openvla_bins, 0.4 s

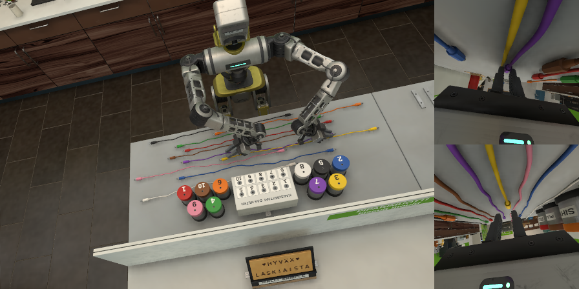R 58 45 1484, -66 51 56, 21 83 -51, 21. L 564 -54 1468, 87 13 47, -15 -85 51, 12. Base. Camera 1351, -17 -48 -86

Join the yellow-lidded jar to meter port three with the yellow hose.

128 128 128 128 128 128 50 117 114 92 128 129 130 0 128 128 128
